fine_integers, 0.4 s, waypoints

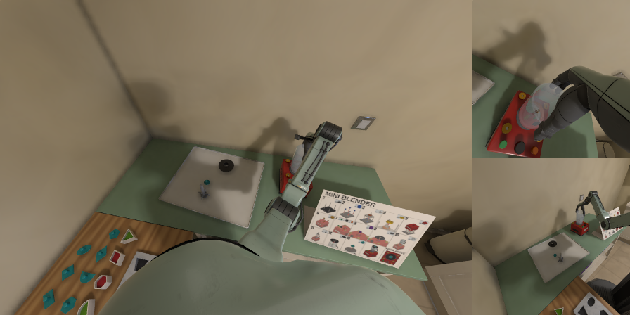R 415 -625 279, -3 1 -100, 65 -76 -3, 105, tips 20 -7 149, 31 118 150, 7 115 150, -13 52 68. Base. Head -29 49. Camera 98 -38 893, 57 -31 -76, -48 -88 0
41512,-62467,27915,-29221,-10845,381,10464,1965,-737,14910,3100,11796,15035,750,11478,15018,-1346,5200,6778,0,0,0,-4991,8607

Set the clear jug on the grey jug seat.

41471,-62470,27335,-29225,-10848,390,8999,1765,963,15210,3075,11291,15142,850,9878,15018,-1345,5208,6780,3,1,-2,-4989,8607
